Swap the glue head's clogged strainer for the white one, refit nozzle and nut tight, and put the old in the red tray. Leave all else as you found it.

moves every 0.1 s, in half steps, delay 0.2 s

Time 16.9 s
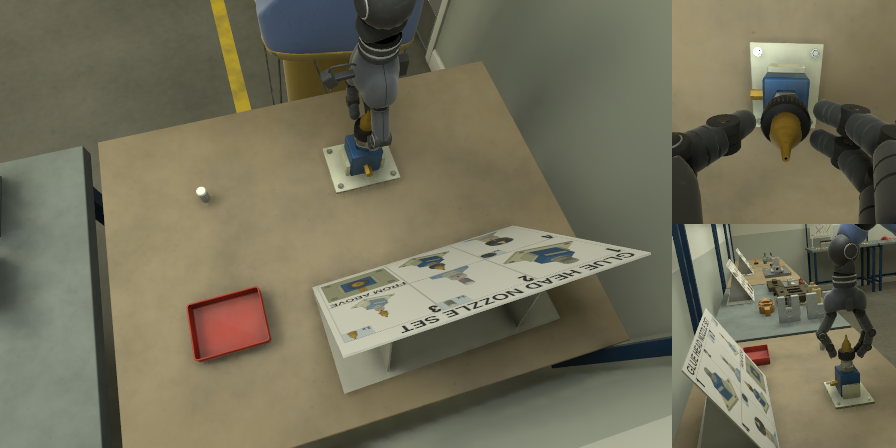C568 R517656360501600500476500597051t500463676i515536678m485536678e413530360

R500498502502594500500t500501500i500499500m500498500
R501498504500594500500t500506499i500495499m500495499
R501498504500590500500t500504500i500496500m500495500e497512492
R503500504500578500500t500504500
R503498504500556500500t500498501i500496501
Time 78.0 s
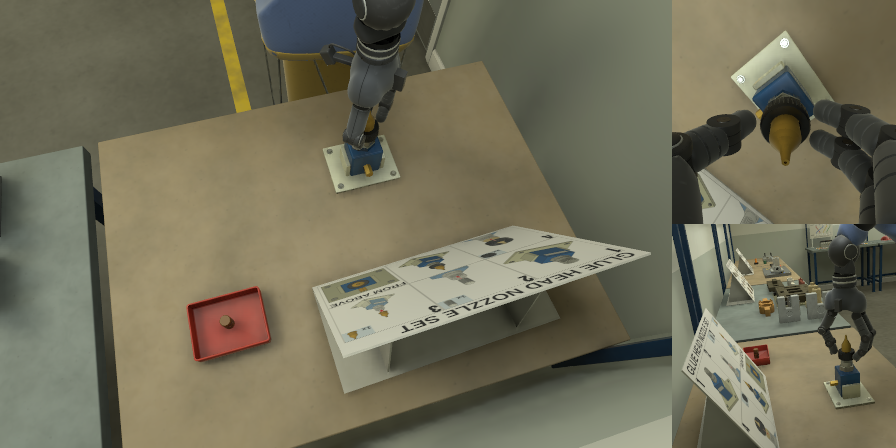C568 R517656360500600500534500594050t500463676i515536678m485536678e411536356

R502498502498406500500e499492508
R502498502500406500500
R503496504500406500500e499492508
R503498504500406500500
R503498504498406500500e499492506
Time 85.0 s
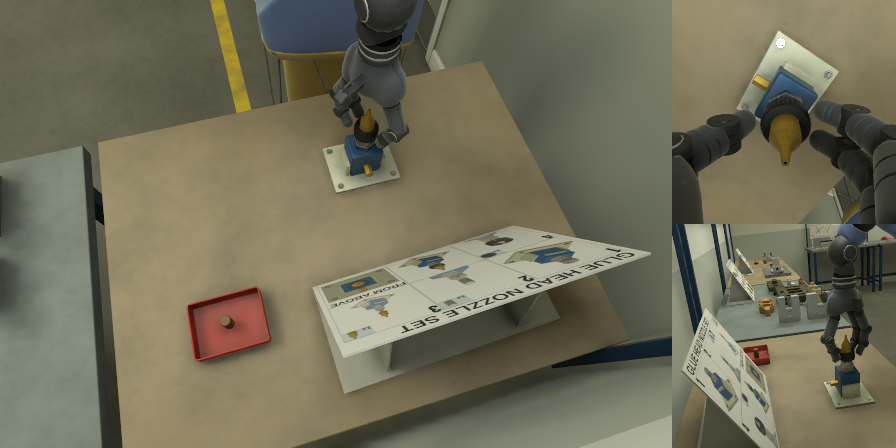C568 R517657360500600500424500566051t500462677i515536678m485536678e413532358

R503498504498406500500t500505499i500496499m500497499
R503498504500406500500t500502500i500499500m500499500e499492508
R501498504500406500500i500499500m500499500
R501498504500410500500t500504500i500495500m500496500e497492509
R501498504500420500500t500505500i500495500m500490500
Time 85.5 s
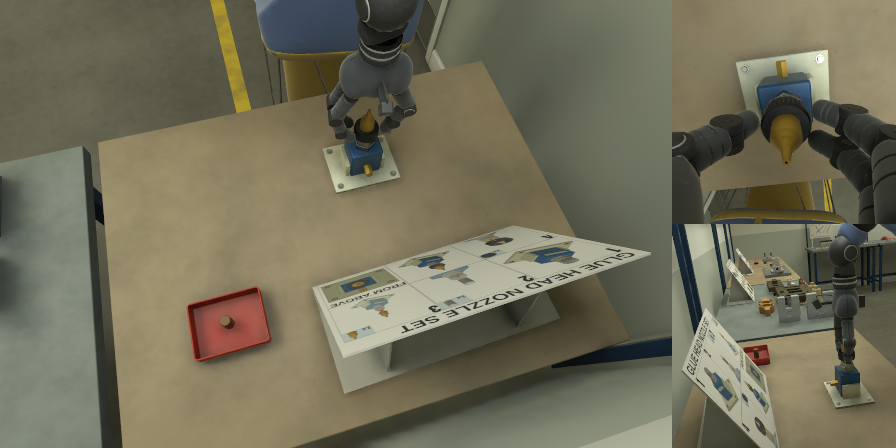C568 R517657360500600500402500483046t500465676i515534678m485534678e414529361

R503498504500436500500t500505500i500495500
R502498502500464500500t500505500i500495500m500496500
R502498502t500505499i500496499m500498499
Rt500514495i500490497m500491497
Rt500522492i500483495m500484495
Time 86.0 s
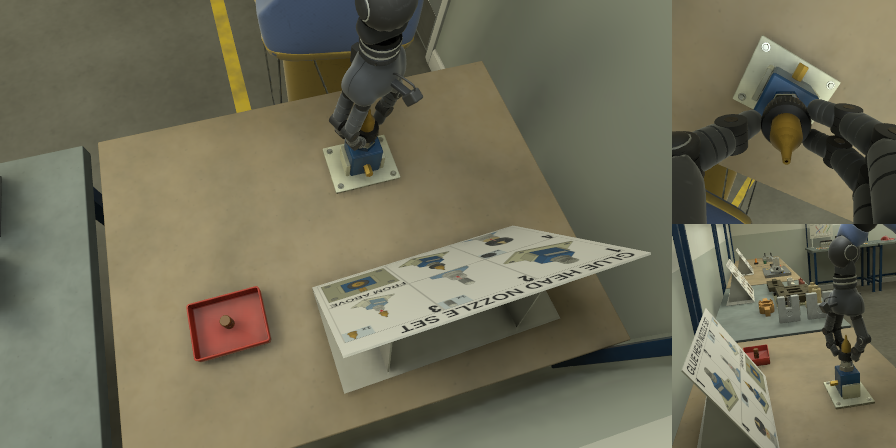C568 R517657360500600501426500433037t500469677i515530678m485528678e415528362

R502498502498506500500t500524491i500482494m500482494
R502496502498530500500t500522492i500483495m500483495e494500499
R502496502500558500500t500524491i500482494m500481494
R502498500500578500500e490510492
R502498500500590500500
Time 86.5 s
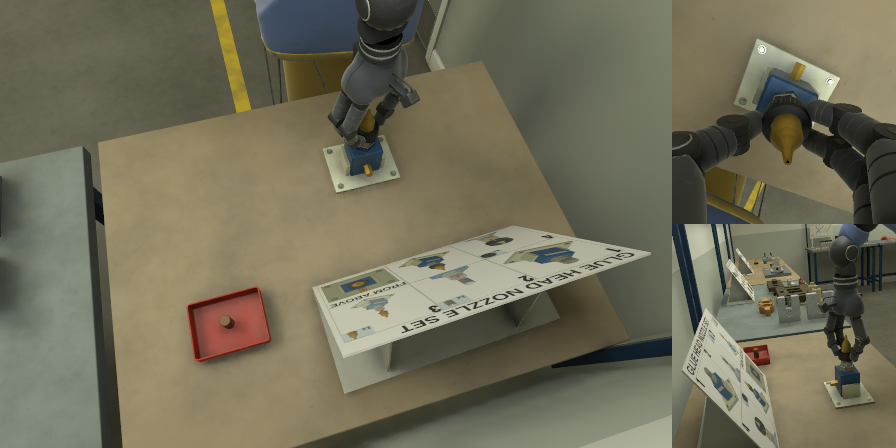C568 R517657360500600500416500445034t500471676i515529678m485528678e415528362

R502496500500594500500e490512492
R502496500500596500500
R500498500500596500500e492512491
R500498500500596500500
R500496500500596500500e492512491
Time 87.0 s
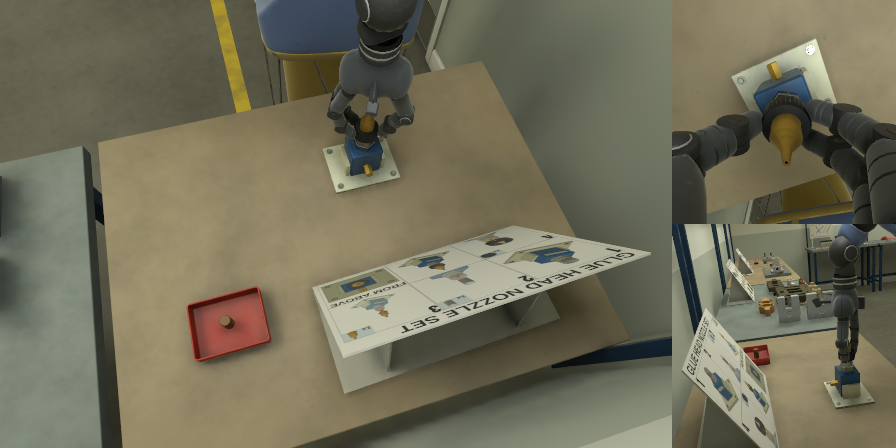C568 R517657360500600500402500518034t500471676i515528678m485527677e414531360

R500496500500594500500
R500498502500594500500e492512491
R498498502500596500500
R498496502500596500500e493512493
R498496502500596500500
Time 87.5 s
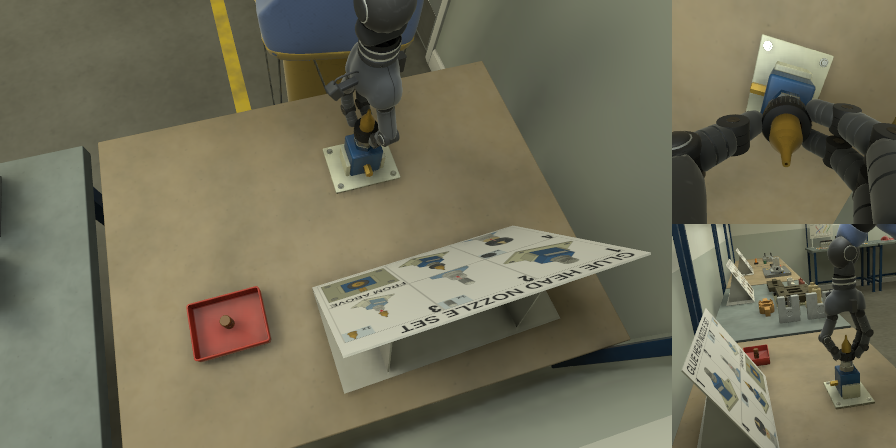C568 R517657360501600500461500592034t500471676i515528678m485527677e413533357

R498498502500596500500e495512493
R499498504502594502500
R499496504502594502500e495510493
R499498504500596500500
R499498506500596500500e495512493
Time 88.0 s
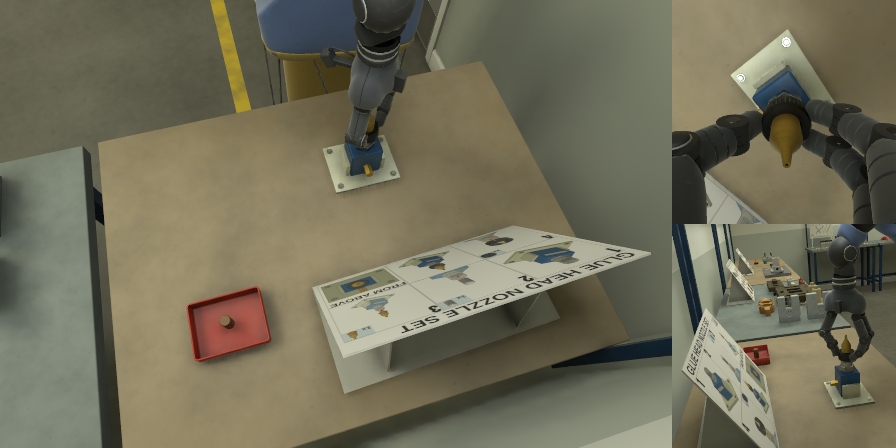C568 R517657359500600500548500588034t500471676i515528678m485527677e412536355

R501496506500594500500
R501498506500592500500e497510492
R501498506502582500500
R501496506502572500500
R501498504502560500500e495508497
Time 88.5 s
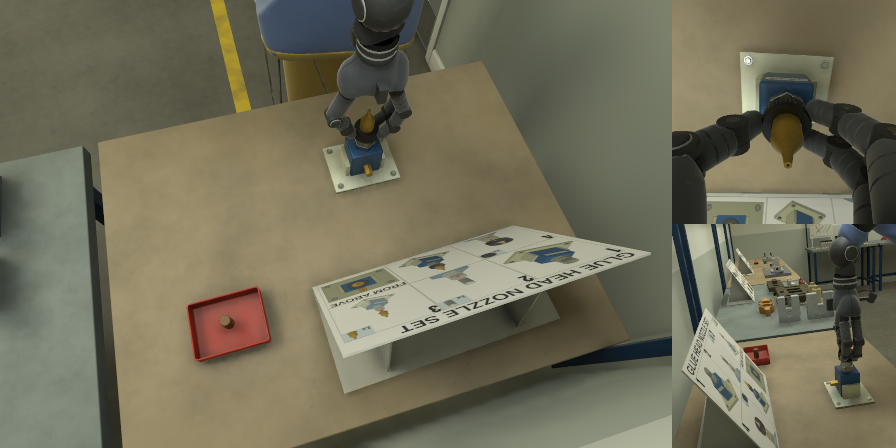C568 R516657360500600499598500519034t500471676i515528678m485528678e411538354

R503498504500552500500
R503496506500544500500
R503496504500534500500
R503498504500518500500
R502498502500508500500
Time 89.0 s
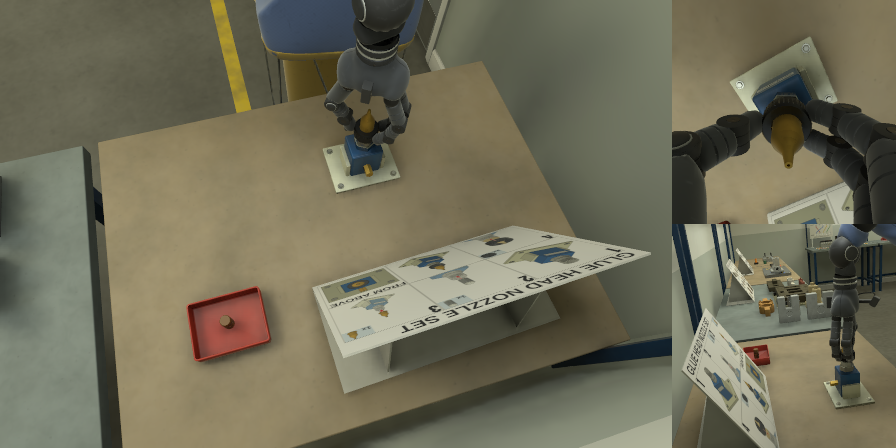C568 R516657360500600500596500473034t500471676i515528678m485528678e411540353

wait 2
Rt500516495i500489497m500486496
Rt500504499i500497499m500497499
Rt500499500i500501500m500501500
Rt500498500i500503500m500502500
Rt500497500i500503500m500503500
Rt500495500i500505500m500505500
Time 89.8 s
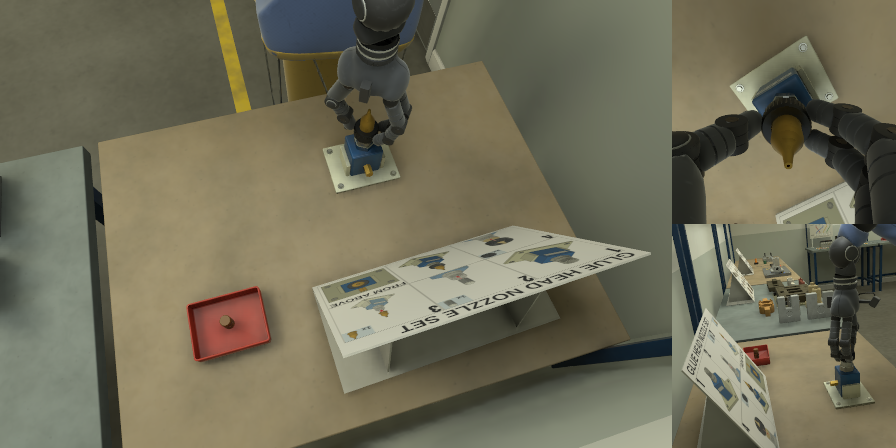C568 R517657360500600500594500467038t500469676i515529678m485530678e411540352

Rt500494500i500505500
Rt500496500
hold
hold
R503494504t500494500i500506500m500506500
R503486504t500486500i500514500m500514500
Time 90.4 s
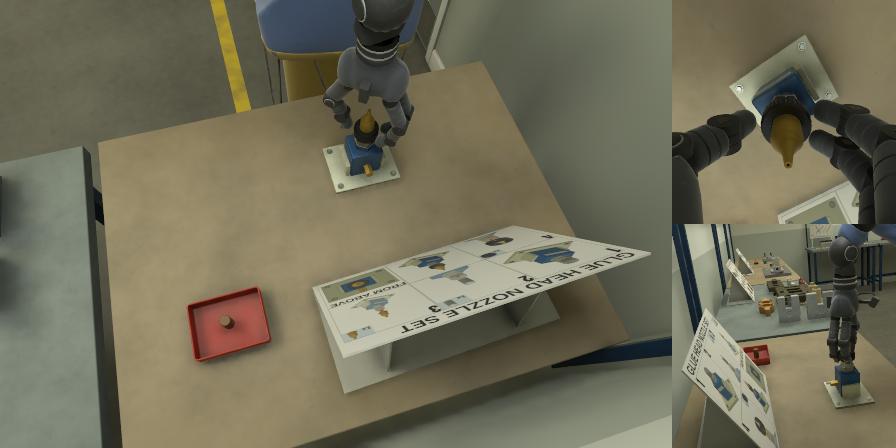C568 R517657360500600500594500465050t500463677i515535678m485535678e411540352

R500472502t500478500i500522500m500522500
R500452502t500480500i500520500m500520500
R500434502e483468533
R503414504e483458544
R502404510e484458545
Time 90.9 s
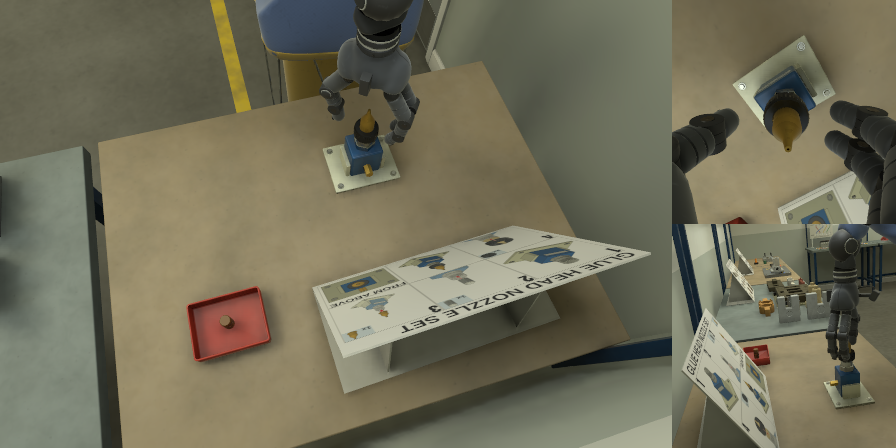C568 R516651360500600500594500465088t500444677i515554678m485554678e410538355

R500410522e483460544
R500422535m500501500e486460545
R499438539e489454553
R498456537e489456555
R499472529e492474536
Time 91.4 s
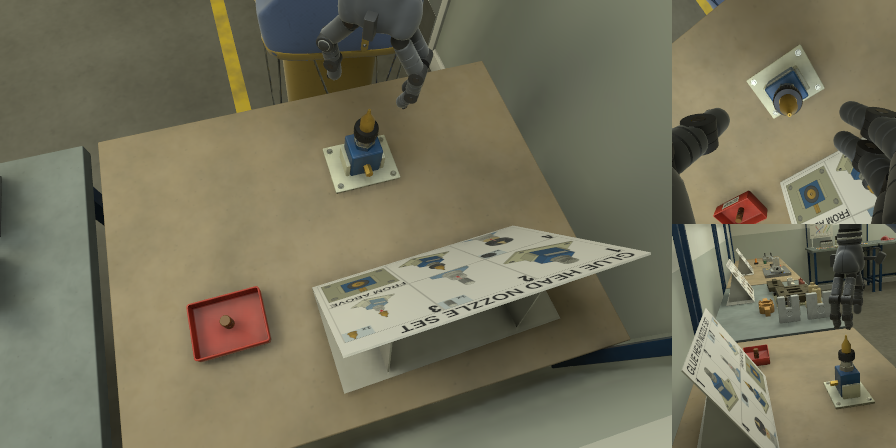C568 R516629364500600499594499465099t500438677i515560678m485560678e406526367

R501484516e492492514
R501494506
hold
R503498504
hold
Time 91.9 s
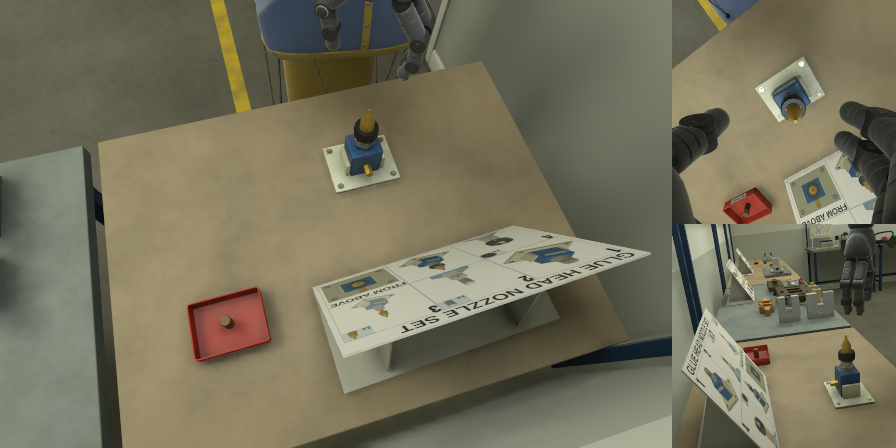C568 R515622370500600500594500465099t500438677i515560678m485560678e404519376

R503498504
hold
hold
hold
hold
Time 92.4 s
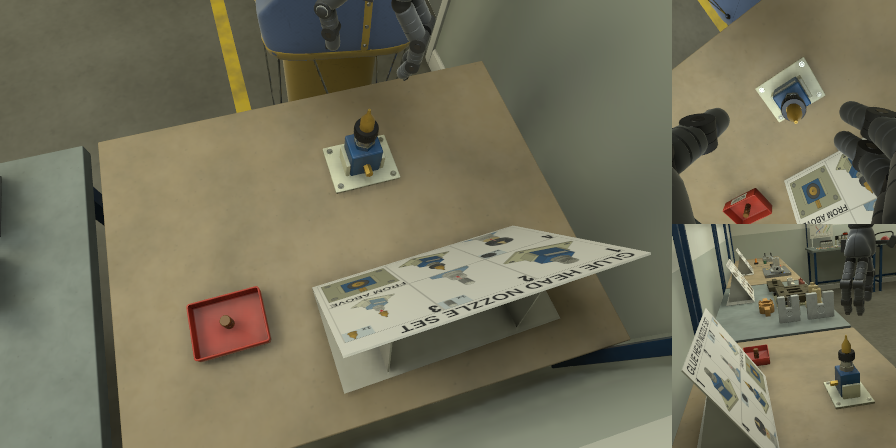C568 R515622370500600500594500465099t500438677i515560678m485560678e404519376

hold
hold
hold
hold
hold
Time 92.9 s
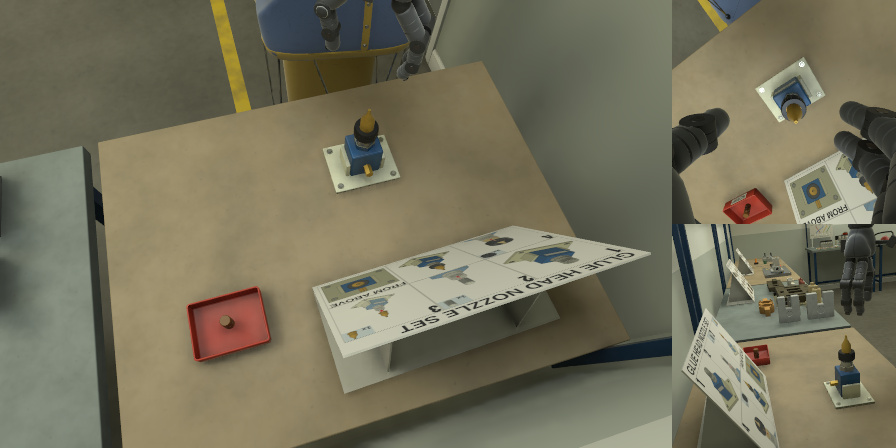C568 R515622370500600500594500465099t500438677i515560678m485560678e404519376

done
